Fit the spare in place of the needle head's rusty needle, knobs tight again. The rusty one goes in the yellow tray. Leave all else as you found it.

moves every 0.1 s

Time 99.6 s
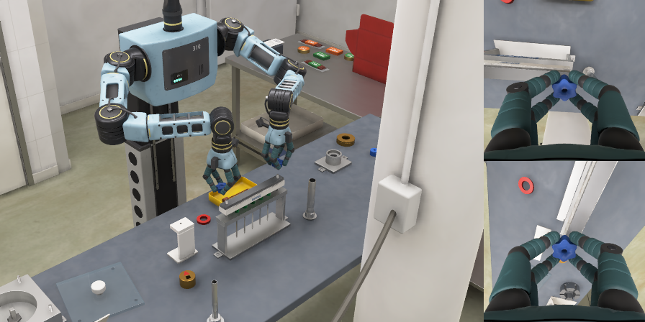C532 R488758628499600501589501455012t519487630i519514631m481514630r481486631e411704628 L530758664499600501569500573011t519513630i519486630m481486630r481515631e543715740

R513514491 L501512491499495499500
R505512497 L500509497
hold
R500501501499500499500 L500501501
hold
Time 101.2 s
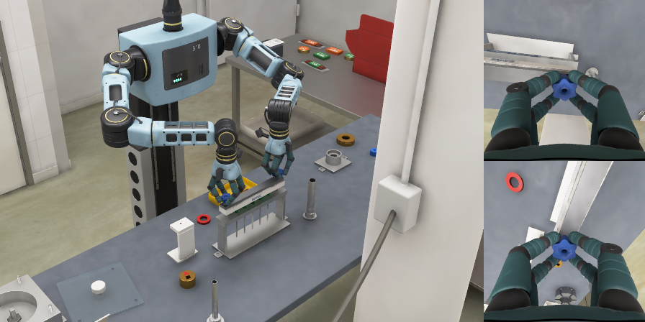C532 R491765626500600500589500455012t519486631i519514630m481514631r481486630e414707629 L531766663500600500567500574010t519513631i519486630m481486631r481515630e541717739

R500500501500524500500 L500500501500523500500
R500500501500542500500 L500500501500543500500
R500500501500558500500 L500500501500559500500
R500500501499569500500 L500500501500569500500
R500500501499573500500 L500500501500573500500
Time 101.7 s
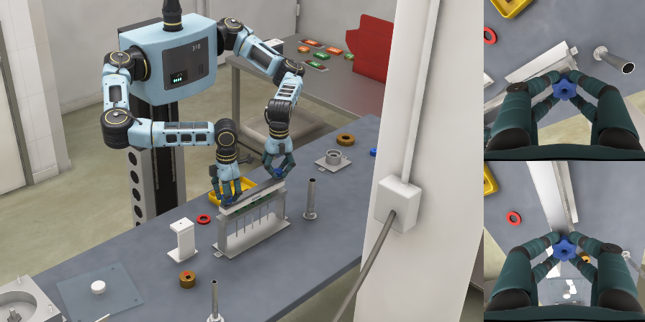C532 R491766626500600500536500407012t518486631i519514630m481514631r481486630e414708630 L531766663500600500599500510010t519513631i519486630m481486630r481515630e542715739

R500500501500574500500 L499500501500574500500
R500500501500575500500 L499500501500575500500
R500500501500575500500 L499500501500575500500
R500500501500575500500 L499500501500574500500
R500500501500574500500 L499500501500574500500
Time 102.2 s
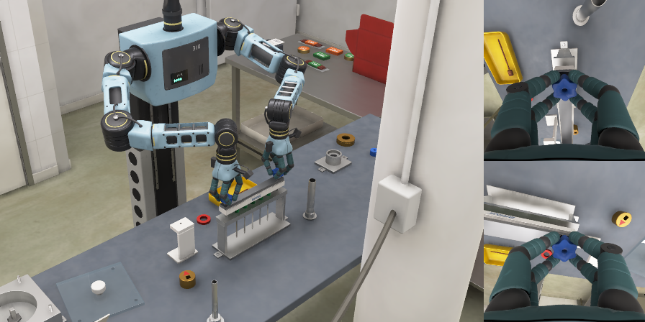C532 R491766626500600500433500425011t518486631i519514630m481514631r481486630e414710630 L531766663500600500555500416010t519513631i519486630m481487630r481515630e543711738

R500500501500574500500 L499500501500574500500
R500500501500575500500 L499500501500575500500
R500500502500575500500 L499500501500575500500t499493497i500512496m500511496
R500500502500575501500 L499500501500575500500
R500500502500574501500 L499500501500575500500
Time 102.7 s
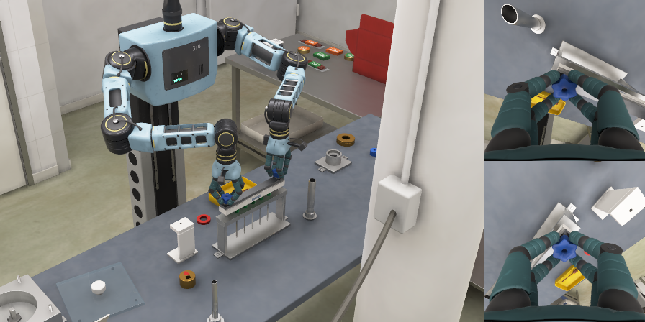C532 R491766626500600500403500526011t518486631i519514630m481514631r481486630e414713631 L531766663501600500450500413010t519513630i519486631m481486631r481515630e544708738

R500500502500574501500 L499500501500575500500
R500500502500574500500t500507497i500489496m500488495 L499500501500574500500
R500500502500575500500 L499500502500574500500
R500500501500575500500 L499500502500574501500
R500500501500575500500 L499500502500575501500
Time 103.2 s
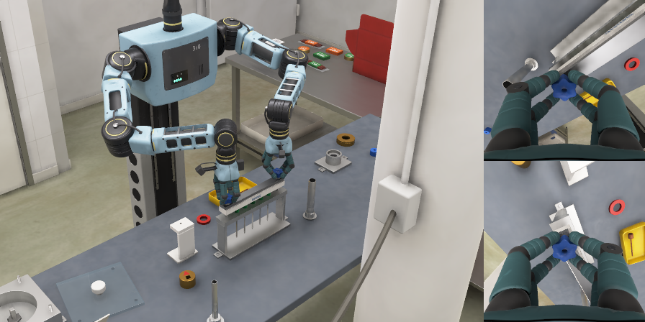C532 R491766626500600501479500598012t519487630i519514631m481514631r481486630e414716632 L531766663500600500400500505010t519512630i519486631m481486631r481515630e545705738

R500500502500574500500 L499500502500575500500
R500500502500574500500 L499500501500575500500
R500500501500572501500 L499500501500572500500
R500500501500561500500 L499500502500561500500
R500499501500547500500 L500500502500546500500
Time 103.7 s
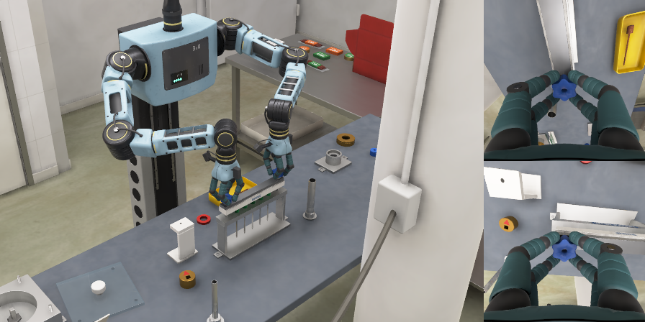C532 R491766626500600500572500569012t519486630i519514631m481514631r481486630e415720634 L531766663500600499452501588010t519512630i519486631m481486631r481515630e545703738

R500499501500528500500 L500500501500528500500
hold
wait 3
R500500501t500505498i500491497m500491497r500509497 Lt499496498i500510496m500509496r500491496
Rt500502499i500497499m500497499r500503499 Lt500498500i500503499m500503499r500497499
Rt500499500i500501500m500501500r500499500 Lt500501500i500499500m500499500r500501500
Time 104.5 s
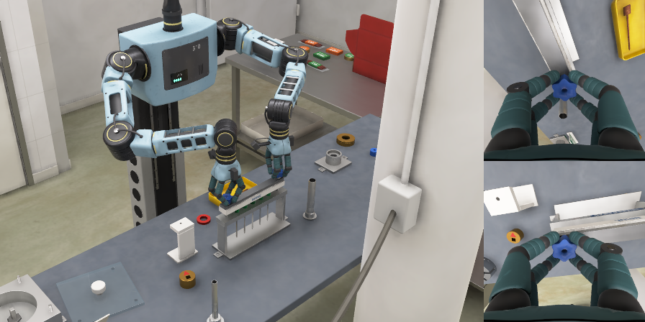C532 R491766626500600500583500556013t519486630i519514631m481515631r481485630e415721634 L531766663500600500468500595012t519514631i519486631m481486631r481516630e545703738

Rt500497500i500503500m500503500r500497500 L499500502t500503500i500496500m500497500r500503500
Rt500495500i500505500m500505500r500495500 Lt500505500i500495500m500495500r500505500
Rt500496500r500496500 Lt500507500i500494500m500494500r500506500
Li500495500m500494500
Ri500502500 Lt499503500i500497500m500497500r500501500
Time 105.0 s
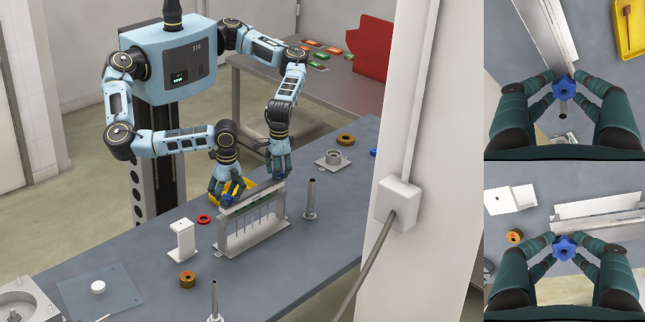C532 R491766626500600500583500556023t519481631i519519631m481519631r481481631e415721634 L531766663500600500468500595025t519521631i519479631m481479631r481522630e545703738

Rt500499500m500501500r500499500 Li500499500m500499500
Rt500499500i500501500m500501500
Ri500501500m500501500r500499500
Rt500499500 Lr500500501
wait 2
R500499502500489500500 L500499501500489500500
R500499502500476500500 L500499501500476500500
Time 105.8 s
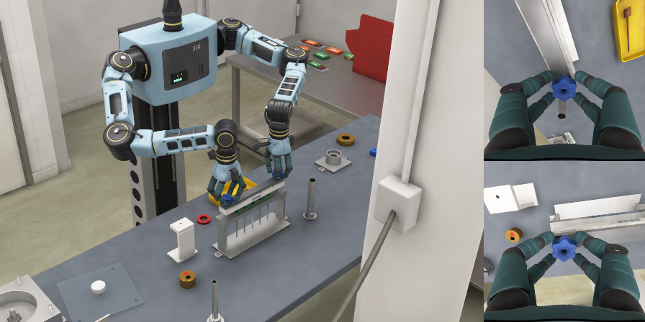C532 R491766626500600500579500561026t519479631i519521631m481521631r481479631e415721634 L531766663500600500462500593026t518521631i519479631m481478631r481521631e545703738

R500499501500457500500 L500499501500456500500
R499499501500442500500 L500500501500440500500
R499499501500431500500 L499500501500430500500
R499499501500427500500 L499499502500426500500
R500499501500426500500 L499499502500425500500
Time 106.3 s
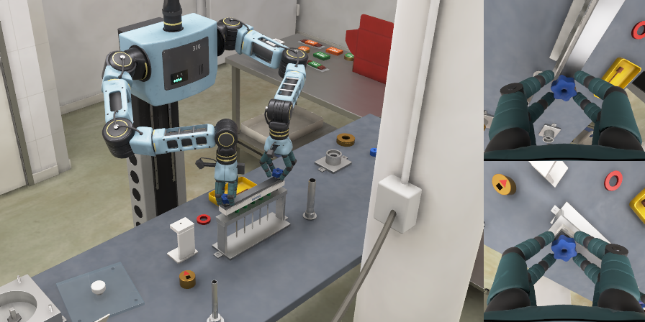C532 R491766626500600500502500600026t519479631i519521631m481521631r481479631e415717633 L531766663500600500404500527026t518521631i519479631m481478631r481521631e545704738

R500499501500426499500 L500499502499425500500
R500499502500426499500 L500500501499425500500e498509500
R499499502500426499500 L500499501499425500500
R499500502500426500500 L500500501500425500500
R499499501500426500500 L500499501500425500500
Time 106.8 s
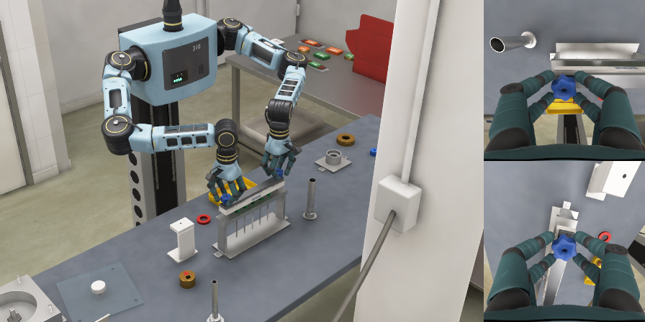C532 R491766627500600501412499547026t519479631i519521631m481521631r481479631e414714631 L531766663500600500433500426026t518521631i519479631m481478631r481521631e545707738

R500499501500426500500 L499499501500425500500
R500499501500426499500 L499499502500425500500
R499499501500426499500 L499500502500425500500
R499499501500426500500 L500499502500425500500
R500499501500426500500 L500499501500425500500
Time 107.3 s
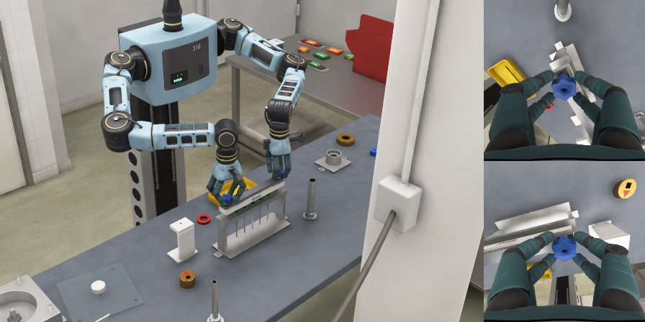C532 R491766626499600500417500444026t519479631i519521631m481521631r481479631e414711631 L531766663500600500537500407026t518521631i519479631m481478631r481521631e544710739

R500499502500426500500 L500500501500424500500
R500499501500426499500 L500500501500424500500
R499499501500426499500 L500500501500425500500
R499499501500426499500 L499499501500425500500
R499499501500426500500 L500499501500425500500
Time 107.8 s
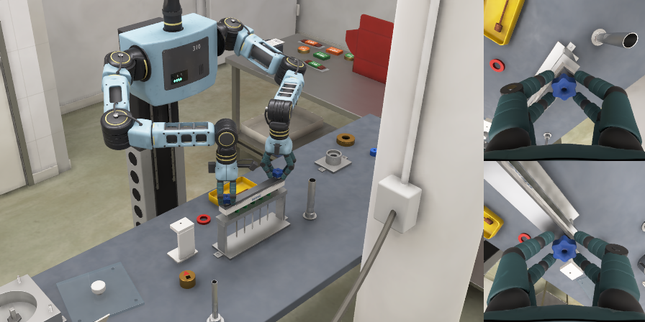C532 R491766626500600500512500401026t519479631i519521631m481521631r481479631e414709630 L531766662500600500600500492026t518521631i519479631m481478631r481521631e543712738

R499499501500426500500 L500499502500425500500
R500499501500428500500t500504500i500495500m500495500r500504500 L500500502500427500500t500496501i500505500m500505500r500494500e494512499
R500499501500439500500 L499499501500438500500
R500499501500454500500 L499500501500453500500t500496500i500505500r500494500
R499499502500473500500t500504500i500495500m500495500r500504500 L500499501500472500500t500494500i500505500m500505500r500494500
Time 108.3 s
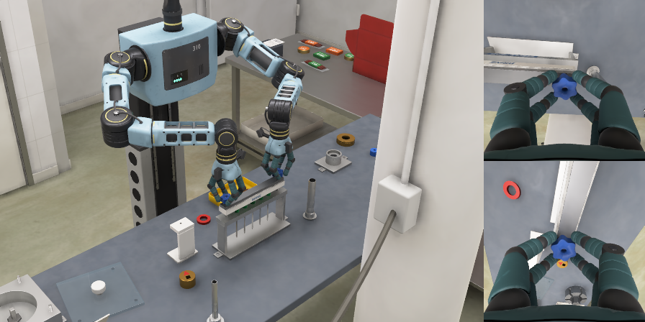C532 R491766626500600500585500448018t519483631i519516631m481516631r481482631e414707629 L531766662500600500567500574019t518518631i519483631m481483631r481516632e541716738

R499500502500487500500t500504500i500495500m500495500r500504500 Lt500499500i500505500m500505500r500499500
Rt500504500i500495500m500501500r500501500 Li500499500
Rt500501500i500497499m500497499r500503499 Lt500497499i500502499m500501500r500497499
Rt500503498i500492496m500492496r500508497 Lt500493498i500506498m500505498r500491497
R500500501500502500500t500504498i500491496m500489496r500509497 L499500502500502500500t500490497i500512496m500509496r500486495
R500499501500511500500m500491497 L499499501499511500500t500492497i500511496r500489496
